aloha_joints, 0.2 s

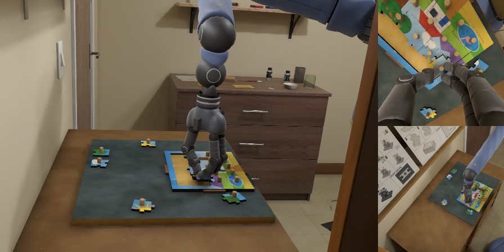R joints 106 21 -116 116 -66 4 44, 636 -15 69, 1 0 -100, -76 66 -1, 4, tips 0 -14 177, 15 14 179, -15 11 177. Torso joints 724. Base. Camera 784 990 510, -10 -95 -30, -99 8 7
[1.853, 0.359, -2.028, 2.033, -1.145, 0.070, 0.774, 0.02, 0.000, -0.014, 0.177, 0.015, 0.014, 0.179, -0.015, 0.011, 0.177, 0.724, 0.000, 0.000, 0.000]

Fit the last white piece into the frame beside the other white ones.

[1.842, 0.359, -2.029, 2.024, -1.143, 0.071, 0.775, 0.01, 0.000, -0.012, 0.176, 0.015, 0.011, 0.178, -0.015, 0.011, 0.177, 0.724, 0.000, 0.000, 0.000]
